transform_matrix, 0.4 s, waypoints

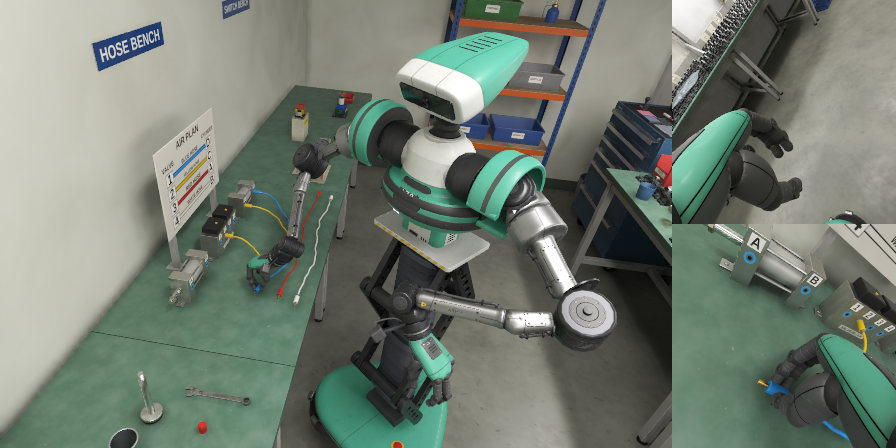R 349 -342 28, 4 -2 -100, 38 -92 3, 7, tips 14 35 124, 24 56 125, 7 57 125, -10 41 57, -21 41 52. L 311 298 173, 0 0 -100, 5 -100 0, 32, tips 15 -23 124, 24 -71 125, 6 -71 125, -10 -40 66, -22 -39 59. Base. Camera 869 597 992, -55 -62 -56, -77 63 6
right matrix: 0.924 0.381 0.040 0.349 0.382 -0.924 -0.018 -0.342 0.030 0.032 -0.999 0.028; gripper: 0.007; thumb: 0.014 0.035 0.124; index: 0.024 0.056 0.125; middle: 0.007 0.057 0.125; ring: -0.010 0.041 0.057; little: -0.021 0.041 0.052
left matrix: 0.999 0.049 0.002 0.311 0.049 -0.999 0.001 0.298 0.002 -0.001 -1.000 0.173; gripper: 0.032; thumb: 0.015 -0.023 0.124; index: 0.024 -0.071 0.125; middle: 0.006 -0.071 0.125; ring: -0.010 -0.040 0.066; little: -0.022 -0.039 0.059
base: 0.000 0.000 0.000

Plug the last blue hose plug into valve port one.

right matrix: 0.988 0.151 0.024 0.344 0.151 -0.988 -0.001 -0.372 0.024 0.005 -1.000 0.062; gripper: 0.000; thumb: 0.025 0.088 0.084; index: 0.017 0.026 0.107; middle: 0.004 0.029 0.107; ring: -0.011 0.042 0.057
left matrix: 0.999 0.050 0.002 0.311 0.050 -0.999 0.001 0.299 0.002 0.000 -1.000 0.173; little: -0.021 -0.039 0.059
